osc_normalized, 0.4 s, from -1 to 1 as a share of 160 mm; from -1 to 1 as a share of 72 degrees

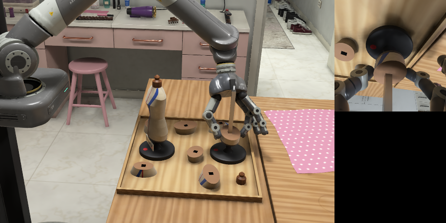R 703 5 90, 13 -48 -87, 97 25 1, 55, tips 0 -42 176, 30 94 176, 0 36 178, -30 94 176. Camera 615 -1106 722, -9 88 -46, 99 10 1

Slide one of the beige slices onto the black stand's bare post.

[-0.013, 0.013, 0.023, 0.000, 0.000, -0.004, 0.01, 0.000, -0.059, 0.000, 0.000, 0.096, -0.050, 0.000, 0.071, 0.001, 0.000, 0.096, -0.050]
